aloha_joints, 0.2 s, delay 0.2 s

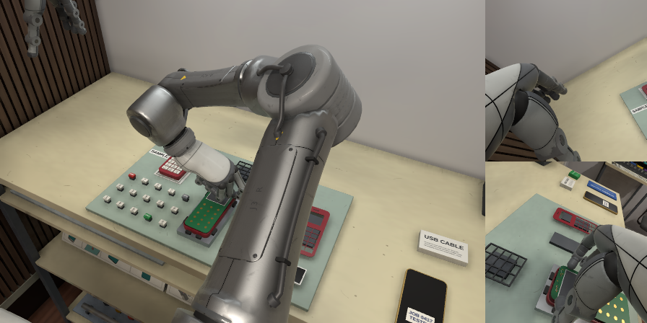R joints 114 32 -107 88 -77 99 -7, 573 -81 43, 21 -3 -98, -18 -98 -1, 28, tips 15 20 122, 17 81 123, 7 48 69, -11 45 62. L joints 87 68 -34 113 83 -108 60, 595 263 323, 0 0 -100, -100 0 0, 104, tips 9 10 133, 25 -112 135, 7 -113 135, -11 -113 131. Torso joints 555. Camera 25 -299 628, 73 23 -65, 32 -95 2
[1.513, 1.192, -0.600, 1.981, 1.453, -1.877, 1.050, 1.00, 0.009, 0.010, 0.133, 0.025, -0.112, 0.135, 0.007, -0.113, 0.135, -0.011, -0.113, 0.131, 1.993, 0.559, -1.867, 1.535, -1.350, 1.735, -0.119, 0.27, 0.015, 0.020, 0.122, 0.017, 0.081, 0.123, 0.007, 0.048, 0.069, -0.011, 0.045, 0.062, 0.555]

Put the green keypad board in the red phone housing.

[1.513, 1.192, -0.599, 1.981, 1.453, -1.877, 1.050, 1.00, 0.009, 0.010, 0.133, 0.025, -0.112, 0.135, 0.007, -0.113, 0.135, -0.011, -0.113, 0.131, 1.990, 0.556, -1.868, 1.535, -1.350, 1.734, -0.117, 0.13, 0.015, 0.025, 0.121, 0.018, 0.076, 0.122, 0.007, 0.048, 0.069, -0.011, 0.045, 0.062, 0.555]
